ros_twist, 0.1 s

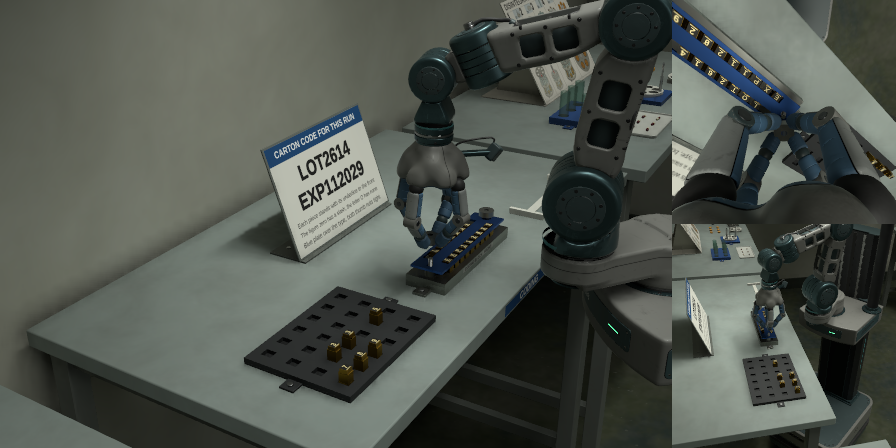R 429 -57 995, 1 0 -100, 71 71 0, 19, tips 0 -18 156, 18 0 157, 0 20 157, -20 0 157. Base. Camera 706 1186 1604, -9 -90 -42, -99 11 -3

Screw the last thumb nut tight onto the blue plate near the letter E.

twist: {linear: {x: -0.006, y: 0.000, z: -0.017}, angular: {x: 0.00, y: 0.00, z: 0.04}}
gripper: {position: 0.004}
thumb: {thumb_x: 0.000, thumb_y: 0.000, thumb_z: 0.000}
index: {index_x: 0.000, index_y: 0.000, index_z: 0.000}
middle: {middle_x: 0.000, middle_y: 0.000, middle_z: 0.000}
ring: {ring_x: 0.000, ring_y: 0.000, ring_z: 0.000}
cmd_vel: {linear: {x: 0.000, y: 0.000}, angular: {z: 0.00}}
